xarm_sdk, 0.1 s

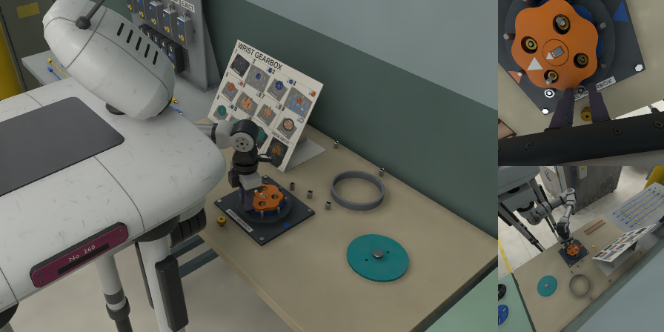R 519 102 63, 0 0 -100, -30 -95 0, 22. Base. Camera -136 -699 998, 50 61 -62, 76 -65 -2
arm.set_servo_cartesian([518.8, 102.2, 62.9, -179.9, -0.1, -17.4])
arm.set_gripper_position(169)
base.move(0.0, 0.0, 0.0)

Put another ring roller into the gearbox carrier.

arm.set_servo_cartesian([523.5, 102.2, 83.4, -179.9, -0.1, -17.2])
arm.set_gripper_position(173)
base.move(0.0, -0.1, 0.0)
